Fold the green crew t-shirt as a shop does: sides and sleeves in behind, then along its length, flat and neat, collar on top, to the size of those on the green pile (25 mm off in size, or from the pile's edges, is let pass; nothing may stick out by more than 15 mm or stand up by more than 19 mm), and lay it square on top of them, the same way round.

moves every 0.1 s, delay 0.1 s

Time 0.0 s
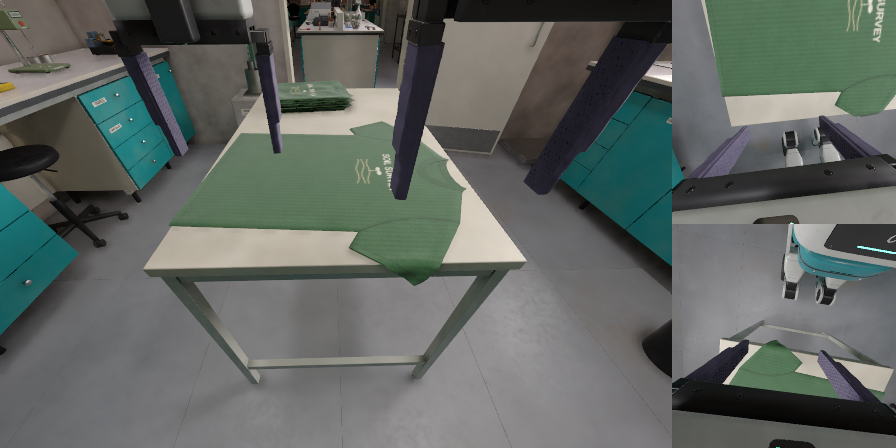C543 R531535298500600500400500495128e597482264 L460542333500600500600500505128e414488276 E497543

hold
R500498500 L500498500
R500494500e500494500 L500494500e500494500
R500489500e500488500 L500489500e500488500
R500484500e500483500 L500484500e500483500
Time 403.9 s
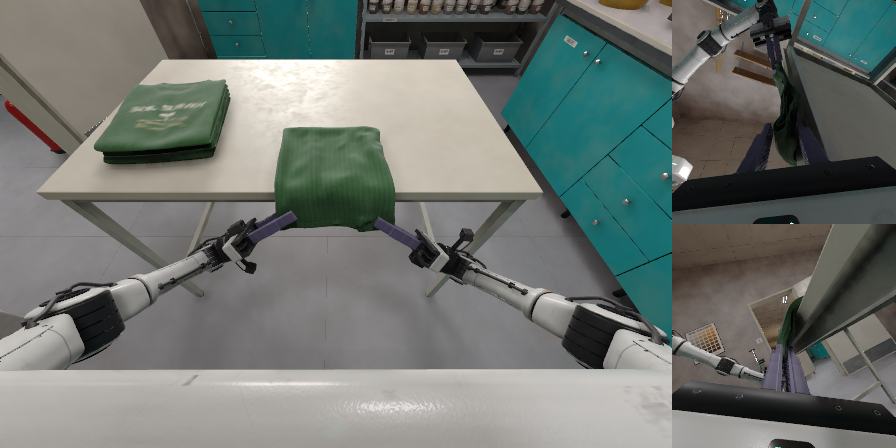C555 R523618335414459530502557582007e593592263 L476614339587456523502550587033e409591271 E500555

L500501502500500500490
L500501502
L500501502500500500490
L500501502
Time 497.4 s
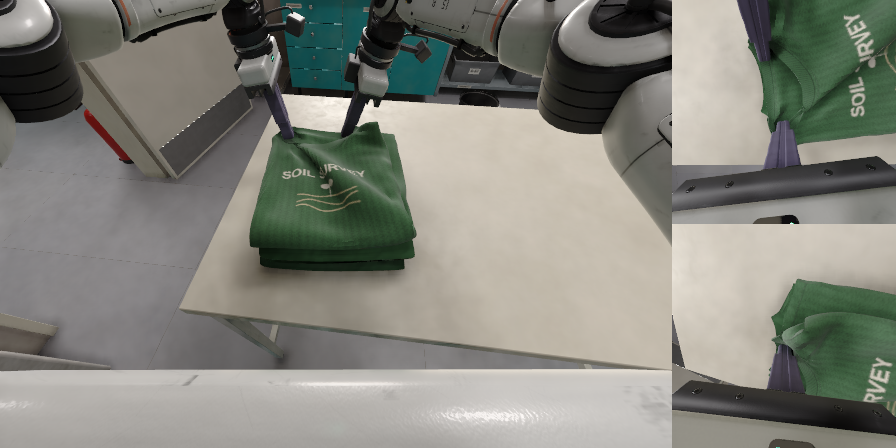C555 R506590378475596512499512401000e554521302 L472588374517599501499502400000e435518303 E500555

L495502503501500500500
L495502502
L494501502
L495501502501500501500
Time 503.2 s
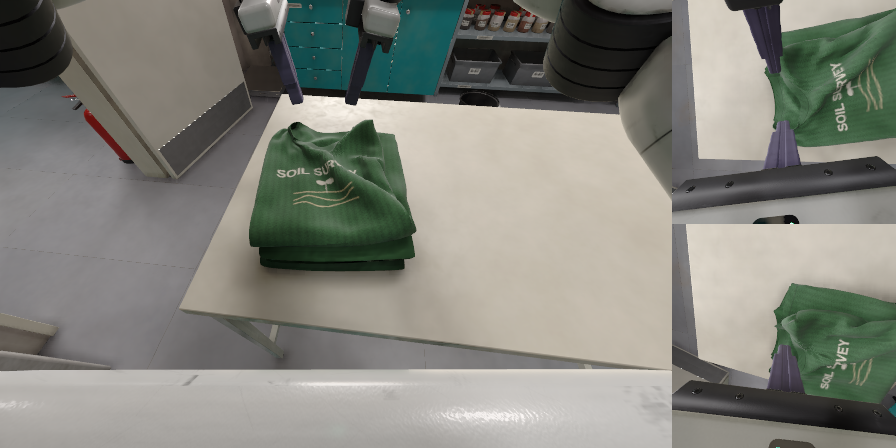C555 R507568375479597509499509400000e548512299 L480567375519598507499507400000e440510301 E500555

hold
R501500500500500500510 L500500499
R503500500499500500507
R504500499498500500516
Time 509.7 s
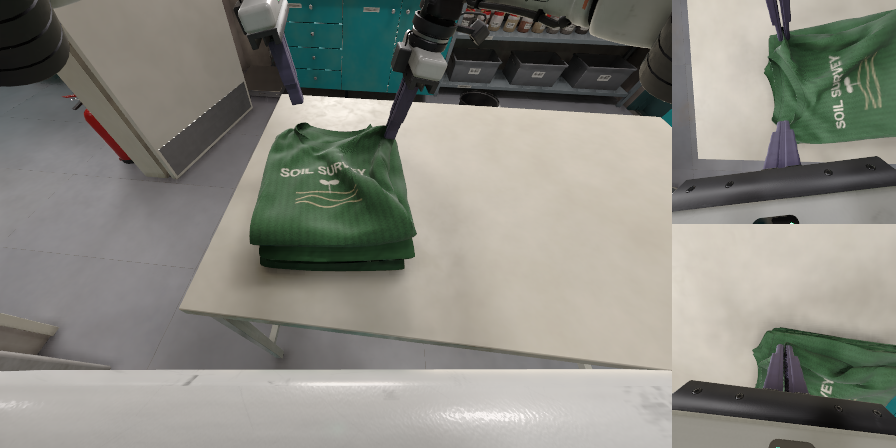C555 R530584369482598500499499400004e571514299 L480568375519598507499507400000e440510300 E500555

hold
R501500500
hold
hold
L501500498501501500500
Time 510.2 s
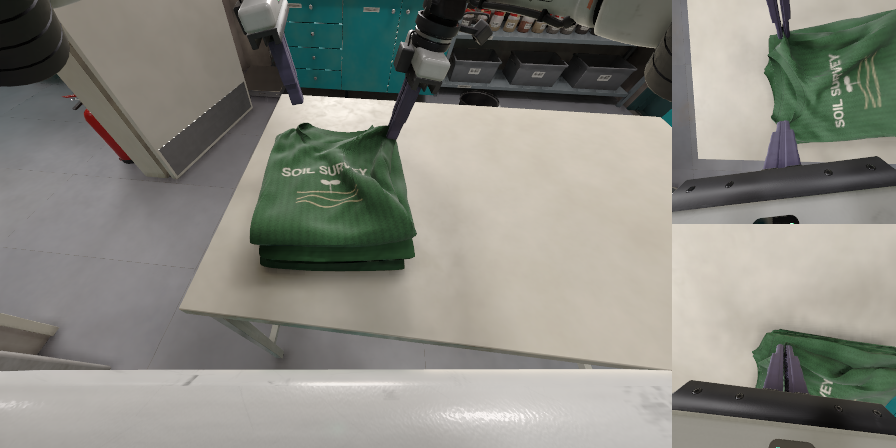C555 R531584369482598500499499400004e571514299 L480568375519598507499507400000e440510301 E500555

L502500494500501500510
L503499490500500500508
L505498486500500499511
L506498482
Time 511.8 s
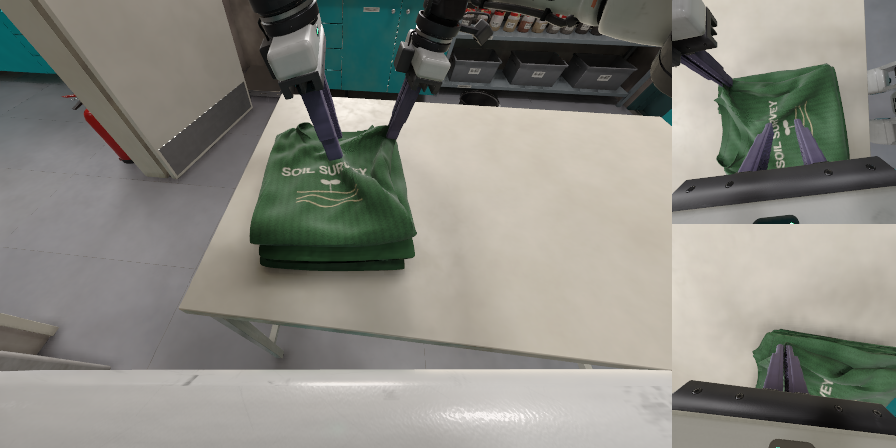C555 R531584369482598500499500400004e572513299 L502566332528596503499503400044e422489289 E500555

L525503473498501498503
L525504473498500498500
L524504475499500498500
L522504477
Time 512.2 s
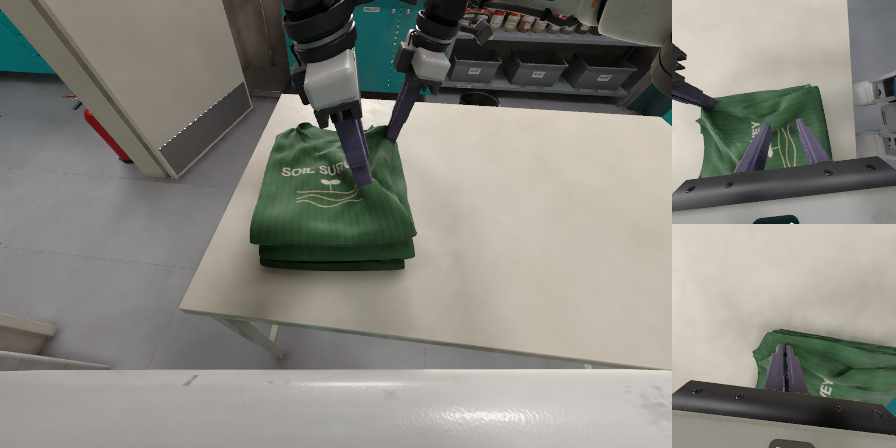C555 R531584369482598500499500400004e572513299 L513568320531595501499501400047e426487288 E500555

L520504478499500498500
L518505478
L516506479500500498500
L514507482
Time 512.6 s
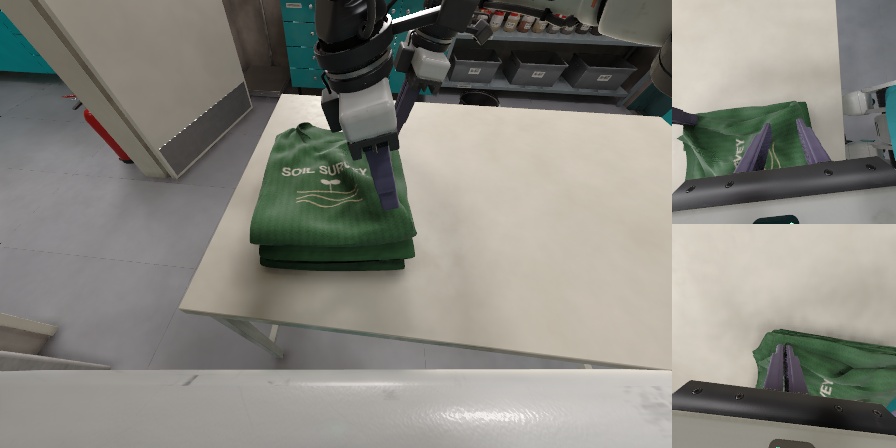C555 R531584369482598500499500400004e572513299 L521570311533594500499501400047e431485286 E500555

L512508485
L509509490
L505509495
L502508498
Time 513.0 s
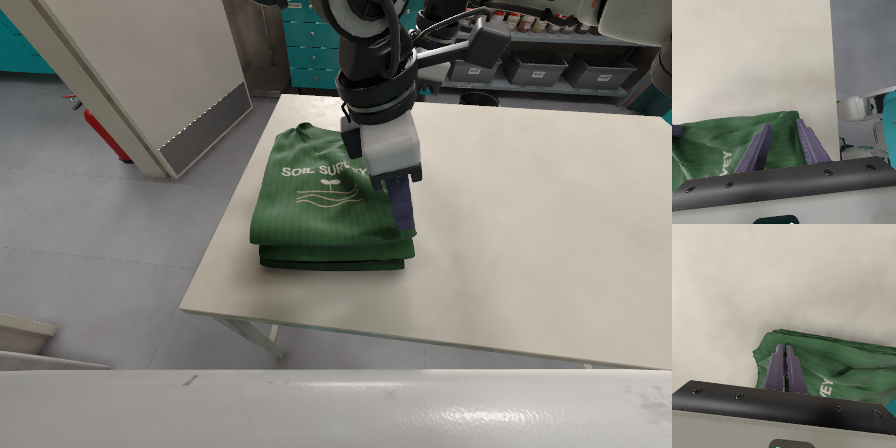C555 R531584369482598500499500400004e572513299 L525574306533594501499501400047e435484286 E500555

L501507499
L501505499
L500504500
L500502500
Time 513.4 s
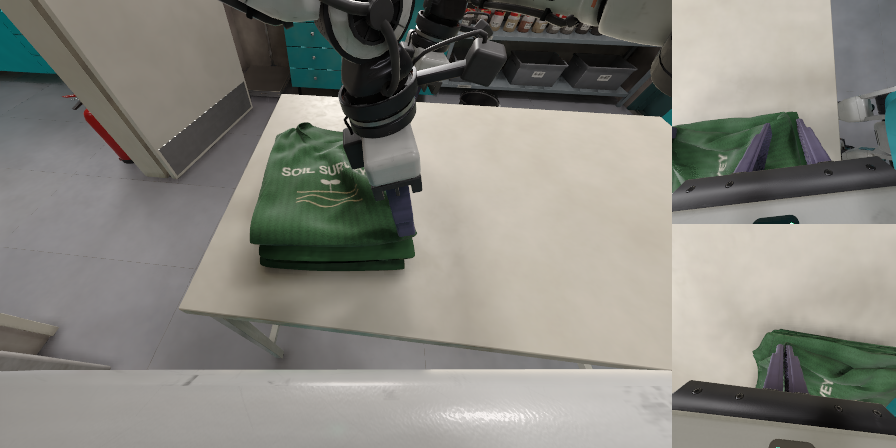C555 R531584369482598500499500400004e572513299 L525577306533594500499501400047e436485287 E500555

hold
hold
L501502500499500499500
L502505501
L501508501
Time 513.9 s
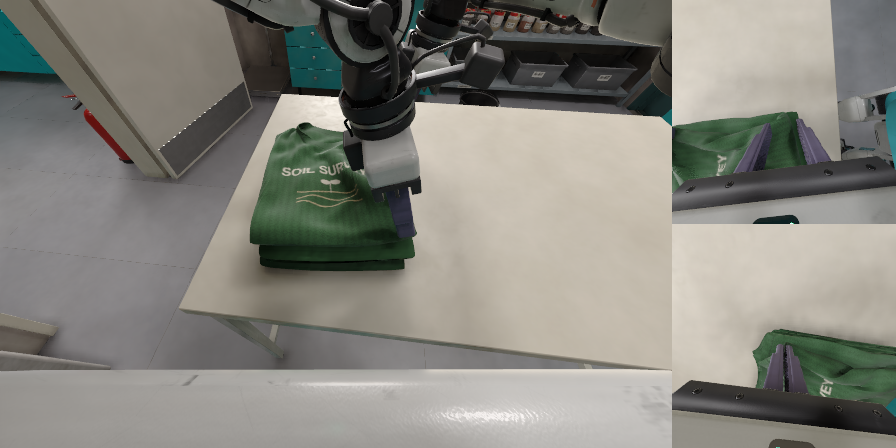C555 R531584369482598500499500400004e572513299 L526577305534594499499500400047e436486288 E500555

L501510500
L500510499
L500510500
L500509500
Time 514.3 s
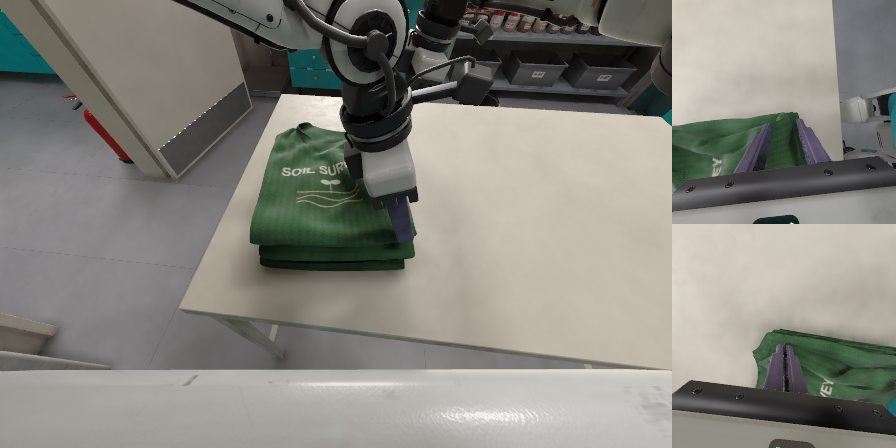C555 R531584369482598500499500400004e572513299 L526582305534594499499500400047e437487289 E500555

L500509500
L500508500
L500506500
L500504500
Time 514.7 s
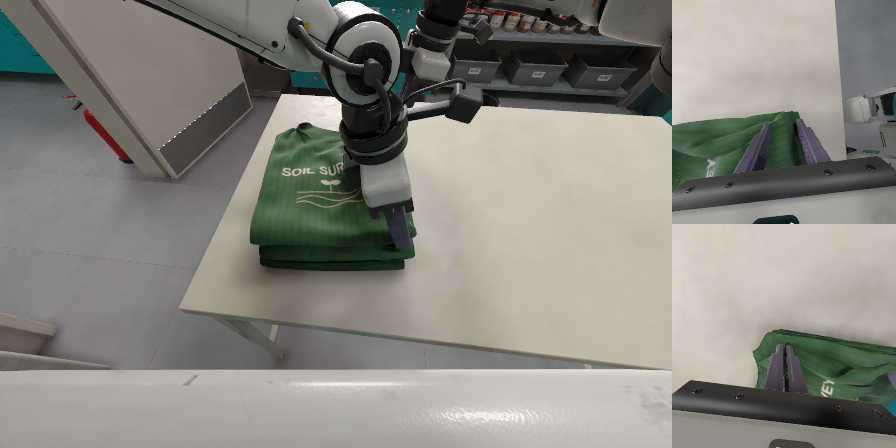C555 R531584369482598500499500400004e572513299 L526585306534594499499500400047e438488289 E500555

L500503500
hold
hold
L500500500500500499494
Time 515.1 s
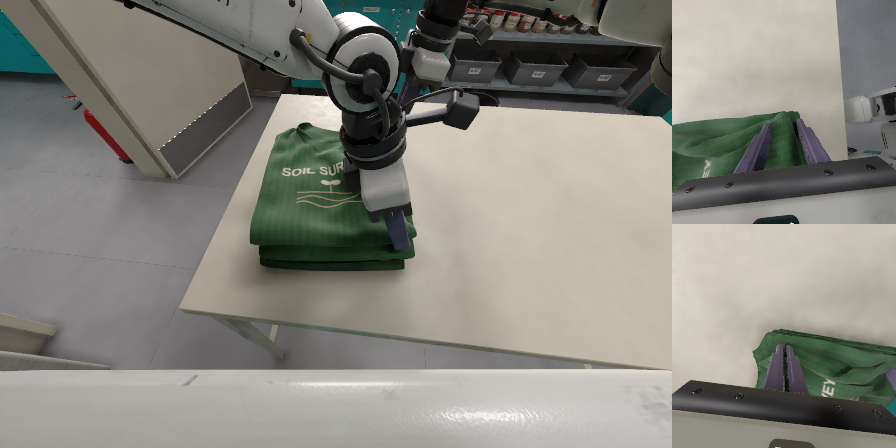C555 R531584369482598500499500400004e572513299 L526586306534594499499500400047e438488290 E500555

hold
L500500500500500500500
hold
hold
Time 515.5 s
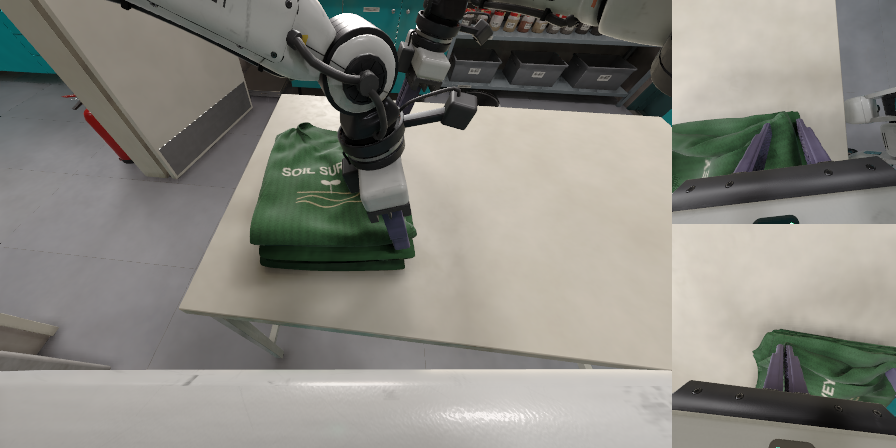C555 R531584369482598500499500400004e572513299 L526586306535594499499500400041e438488290 E500555

hold
L500500500500500500493
L500500499
L500500498500500500490
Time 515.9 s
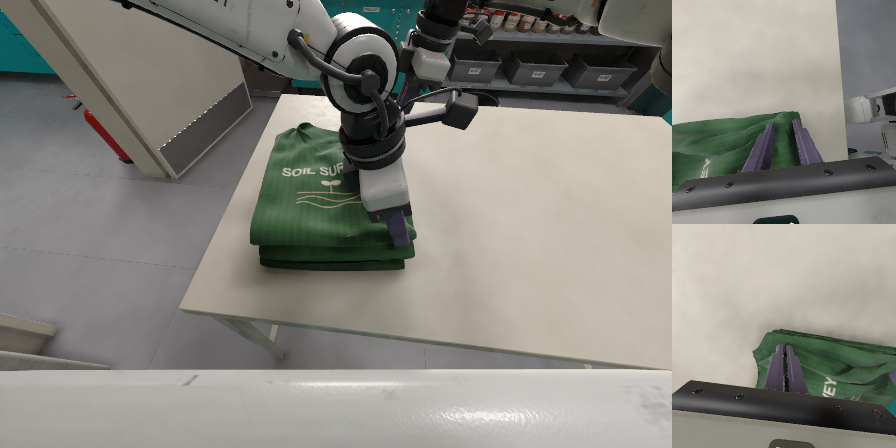C555 R531584369482598500499500400004e572513299 L526586305535594500499500400034e438488290 E500555

L500500498500500500490
L500500498500500500494
L500501498
L500501498500500500490
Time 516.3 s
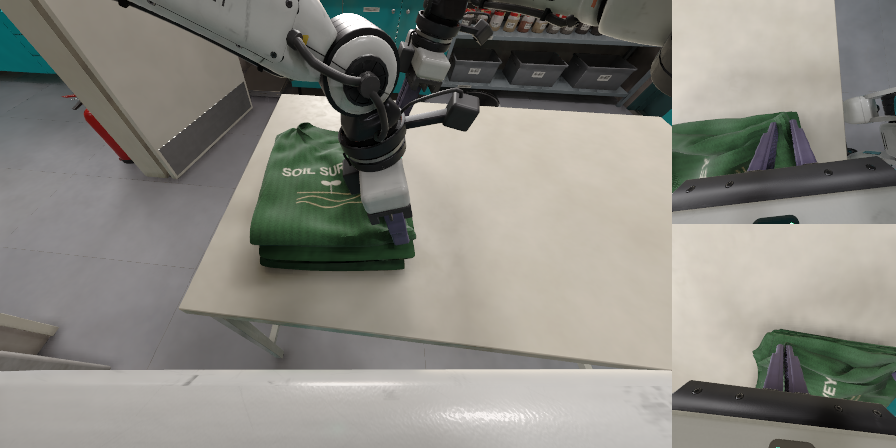C555 R531584369482598500499500400004e572513299 L526586305535594500499500400024e438488289 E500555

L500500498
L500500497500500500490
L500500497500500500493
L500500498500500500495
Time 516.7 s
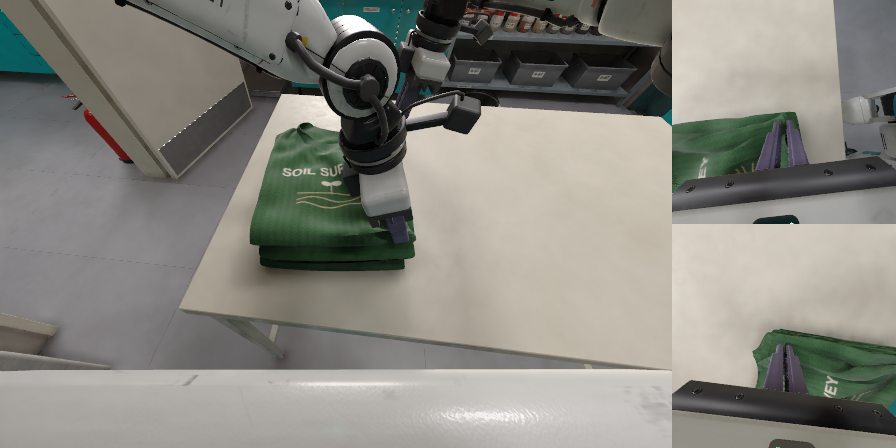C555 R531584369482598500499500400004e572513299 L526586304535594500499500400008e438487289 E500555

L500501497
hold
hold
hold
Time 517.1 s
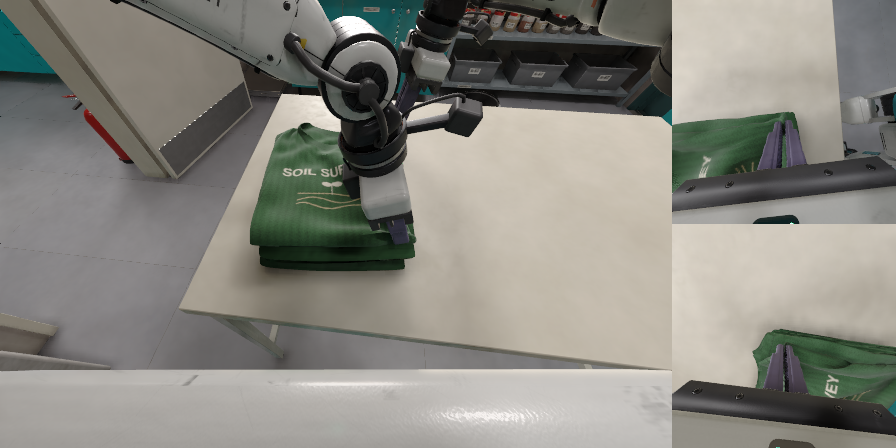C555 R531584369482598500499500400004e572513299 L526586303535594500499501400007e438486288 E500555

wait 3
L500500499498500501500
L500499498
L501499497
L501499496
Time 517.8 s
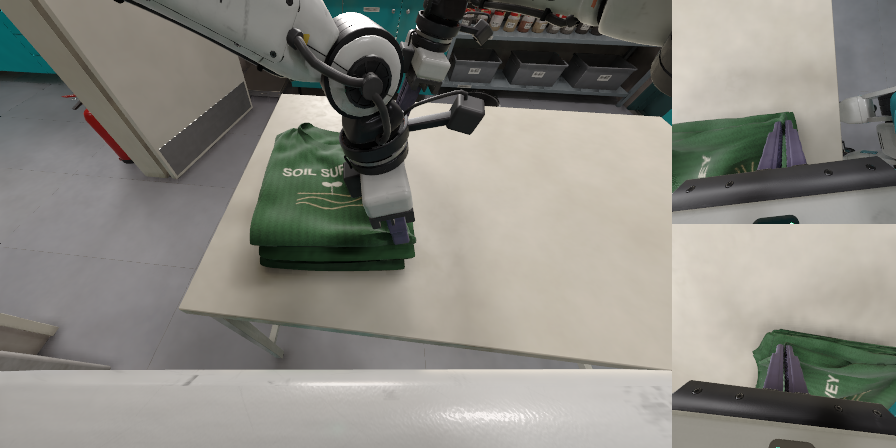C555 R531584369482598500499500400004e572513299 L526586302534594499499499400007e438487288 E500555

L501500496e504495496
L501500495e506493495
L501501495e506495496
L502501495e506495496
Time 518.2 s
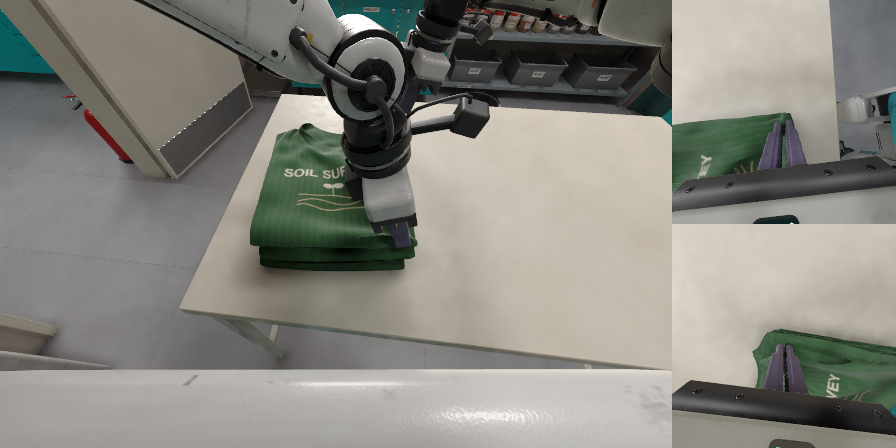C555 R531584369482598500499500400004e572513299 L526586301534594499499500400007e440484286 E500555

L502501495e505496496
L501501496e505496496
L500501497e504496496
L501500497e504497497
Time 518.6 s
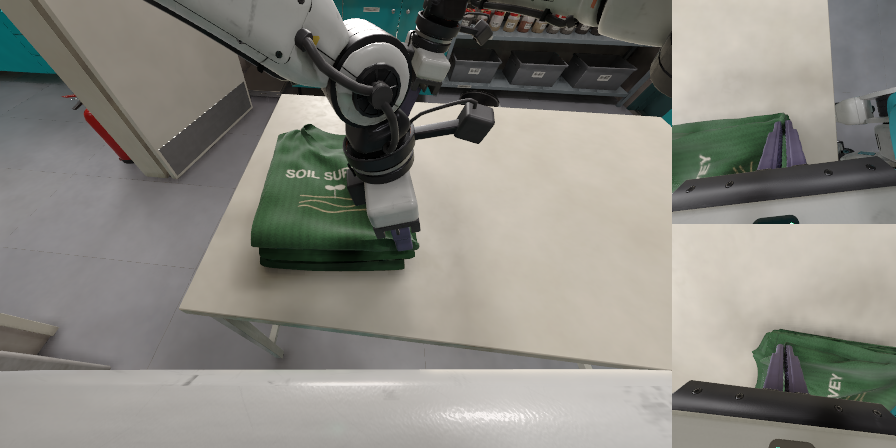C555 R531584369482598500499500400004e572514299 L527586300534594499499500400007e443482284 E500555

Le502499499
hold
L500501499
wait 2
L500501498
R500500500 L500501497
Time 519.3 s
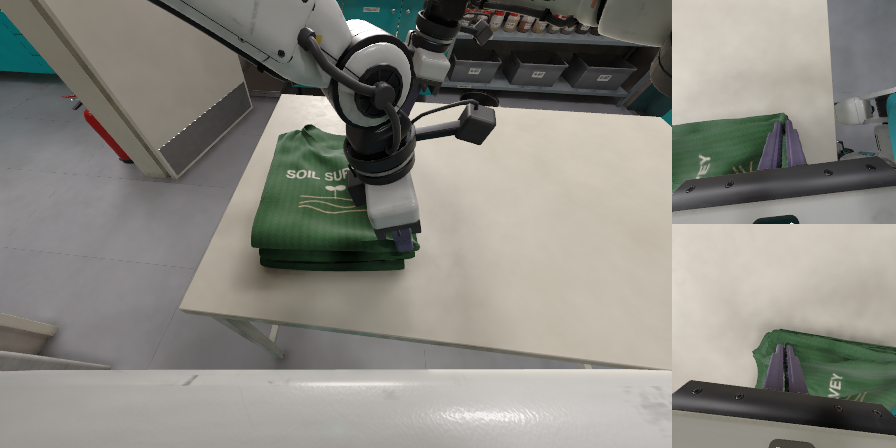C555 R531584369482598500499500400004e572514299 L527586299534594499499500400007e443481284 E500555

R500500499 L500501497
R500499498 L500501496
R500500498 L500501495
R501500498 L500500495
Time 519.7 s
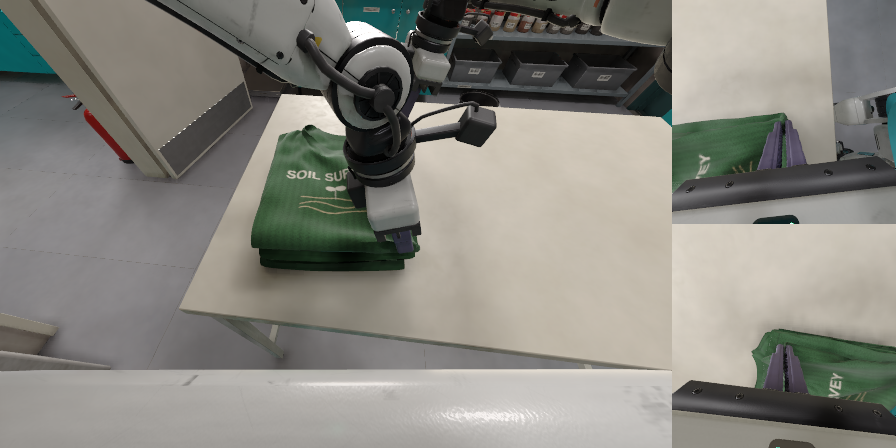C555 R531584368482598500499500400004e573513299 L527586298534594500499500400007e443480283 E500555

hold
R500500499 L500501497499500500509
hold
hold
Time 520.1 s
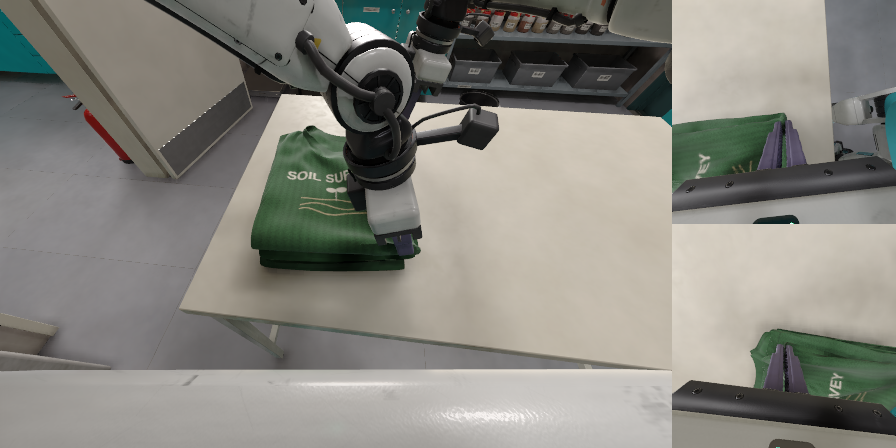C555 R531584367482598500499500400004e573512298 L527586298534594499499500400007e443480283 E500555

hold
hold
hold
hold
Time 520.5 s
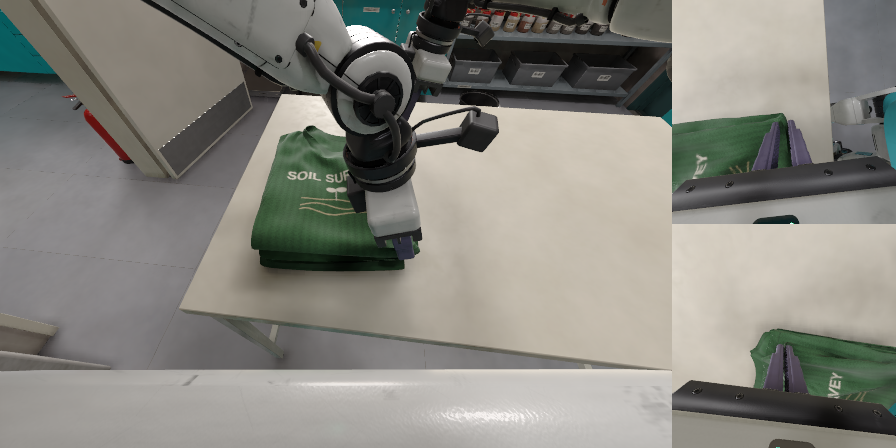C555 R531584367482598500499500400004e573512298 L527586297534594499499499400016e443480283 E500555

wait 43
L500500500500500500512
L500500498
L500500496500500500522e504495495
L500499494e505493492
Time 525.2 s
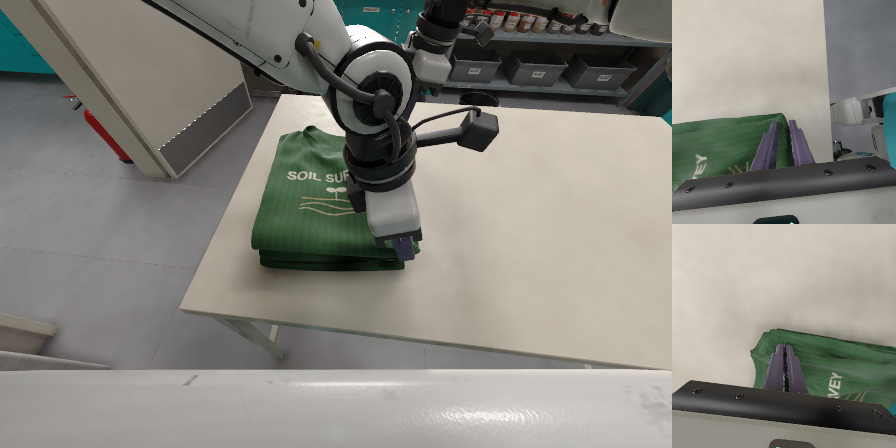C555 R531584367482598500499500400004e574512298 L527586296534594499499499400038e444479282 E500555

L500497494500500500506e504493492
L500495494e502493493
L500492496e500493493
L499488498e496495494
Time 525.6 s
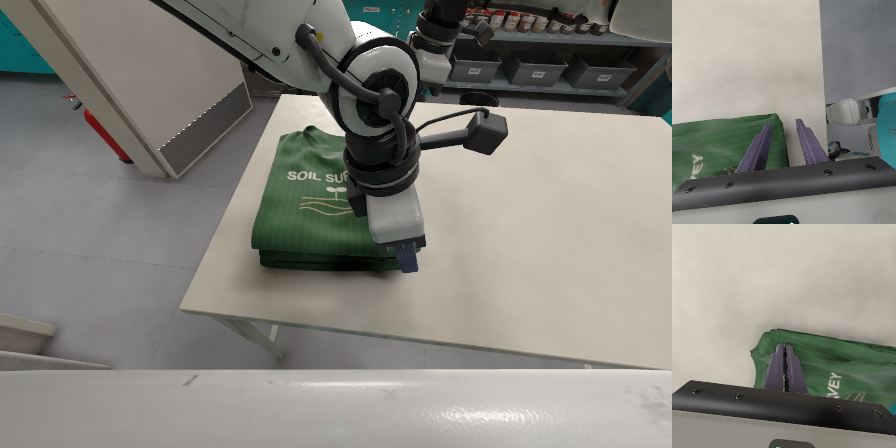C555 R531584367482598500499500400004e573512299 L527584294534594499499499400044e445476278 E500555

L498485500e492496495
Re496497500 L495484503e490496496
L492484504500500501500e489496497
L492488503e490497498
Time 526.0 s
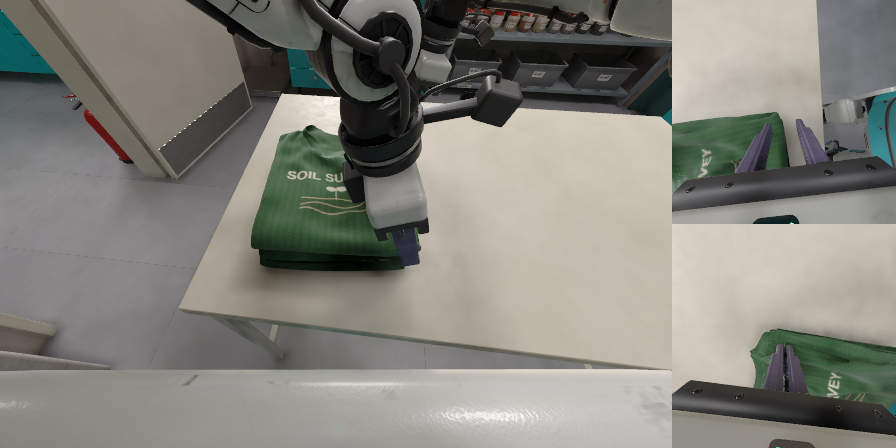C555 R531584367482598500499500400004e573512298 L524577295534594499499499400044e441474276 E500555

L491493503500500501503e491499498
L486495503500500502500
L482493504500500502500
L480493503500500502500
